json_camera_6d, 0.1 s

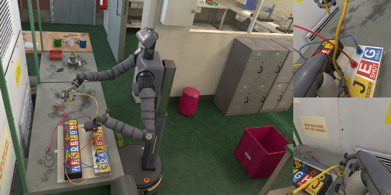R -564 36 1758, 7 99 -9, -88 2 -48, 2, tips 20 34 106, 24 56 108, 7 45 63, -10 43 56, -22 41 51. L -378 234 1696, -6 73 68, 89 34 -29, 0, tips 18 -36 107, 19 -55 109, 7 -45 63, -10 -43 56, -22 -42 51. Base. Camera 1237, 14 -82 -55
{"right": {"position": [-0.564, 0.036, 1.758], "rotation": [0.476, -0.113, -0.872, -0.876, 0.021, -0.481], "gripper": 0.002, "thumb": [0.020, 0.034, 0.106], "index": [0.024, 0.056, 0.108], "middle": [0.007, 0.045, 0.063], "ring": [-0.010, 0.043, 0.056], "little": [-0.022, 0.041, 0.051]}, "left": {"position": [-0.378, 0.234, 1.696], "rotation": [0.444, -0.593, 0.671, 0.894, 0.342, -0.289], "gripper": 0.000, "thumb": [0.018, -0.036, 0.107], "index": [0.019, -0.055, 0.109], "middle": [0.007, -0.045, 0.063], "ring": [-0.010, -0.043, 0.056], "little": [-0.022, -0.042, 0.051]}, "base": [0.000, 0.000, 0.000]}

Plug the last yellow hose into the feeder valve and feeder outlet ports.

{"right": {"position": [-0.561, 0.045, 1.733], "rotation": [0.482, -0.118, -0.868, -0.874, 0.012, -0.486], "gripper": 0.000, "thumb": [0.023, 0.046, 0.100], "index": [0.021, 0.046, 0.101], "middle": [0.007, 0.045, 0.063], "ring": [-0.010, 0.043, 0.056], "little": [-0.021, 0.041, 0.051]}, "left": {"position": [-0.378, 0.236, 1.697], "rotation": [0.443, -0.588, 0.677, 0.895, 0.338, -0.292], "gripper": 0.001, "thumb": [0.018, -0.043, 0.105], "index": [0.020, -0.051, 0.105], "middle": [0.007, -0.044, 0.068], "ring": [-0.010, -0.041, 0.059], "little": [-0.021, -0.040, 0.053]}, "base": [0.000, 0.000, 0.000]}
